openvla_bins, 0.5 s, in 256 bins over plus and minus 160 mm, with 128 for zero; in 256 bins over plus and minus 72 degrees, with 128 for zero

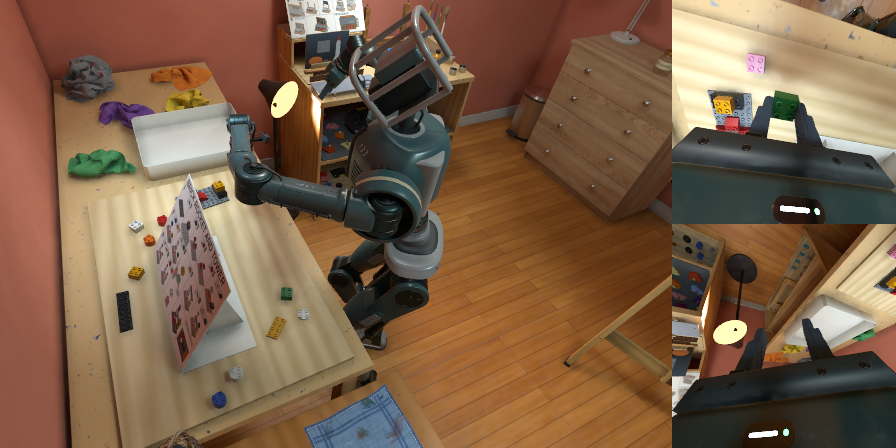R -36 -465 1521, -50 45 74, -42 62 -66, 50. L -291 -137 1382, -6 71 70, 44 65 -62, 31. Base. Camera 1037, 7 -70 -71

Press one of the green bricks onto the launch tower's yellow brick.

128 128 128 128 128 128 115 128 127 142 128 133 133 2 128 128 128
